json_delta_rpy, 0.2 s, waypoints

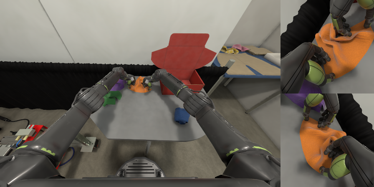R 676 -59 796, 0 0 -100, 80 60 0, 33, tips 15 23 124, 21 71 125, 4 70 125, -12 71 122, -28 74 109. L 701 74 795, -1 0 -100, -83 55 1, 33, tips 15 -22 125, 21 -71 125, 4 -71 125, -13 -72 122, -28 -74 109. Base. Head 0 48. Camera 103 0 1360, 67 0 -74, 0 -100 0

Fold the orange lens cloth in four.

{"right": {"position": {"x": -0.6, "y": 0.3, "z": -5.0}, "rotation": {"roll": -0.3, "pitch": 0.1, "yaw": 0.3}, "thumb": {"thumb_x": 0.0, "thumb_y": -0.8, "thumb_z": 0.0}, "index": {"index_x": 0.0, "index_y": -0.1, "index_z": 0.0}, "middle": {"middle_x": 0.0, "middle_y": -0.1, "middle_z": 0.0}, "ring": {"ring_x": -0.1, "ring_y": 0.9, "ring_z": 0.1}, "little": {"little_x": 0.1, "little_y": -0.2, "little_z": 0.0}}, "left": {"position": {"x": -0.5, "y": 0.2, "z": -3.0}, "rotation": {"roll": -0.1, "pitch": -0.1, "yaw": -0.3}, "thumb": {"thumb_x": 0.5, "thumb_y": -0.4, "thumb_z": -0.1}, "middle": {"middle_x": 0.0, "middle_y": -1.1, "middle_z": 0.2}, "ring": {"ring_x": 0.0, "ring_y": -0.5, "ring_z": 0.0}, "little": {"little_x": 0.1, "little_y": -0.8, "little_z": 0.0}}, "base": {"forward": -0.6, "left": -0.7, "turn_left": 0.0}}
